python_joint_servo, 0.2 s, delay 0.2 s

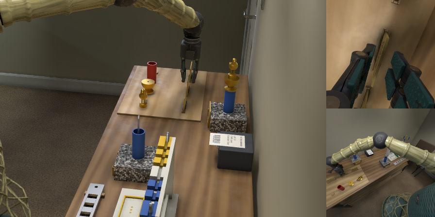R joints 99 -3 41 52 132 60 -24, 933 78 73, -1 0 -100, 90 -44 0, 28. Torso joints 733. Camera 192 -1682 940, 30 83 -47, 95 -32 4
arm.servo_j([1.722, -0.048, 0.722, 0.913, 2.297, 1.055, -0.423])
arm.gripper.move(0.028)
torso.move(0.733)

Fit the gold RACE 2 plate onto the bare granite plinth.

arm.servo_j([1.715, -0.049, 0.721, 0.912, 2.293, 1.048, -0.421])
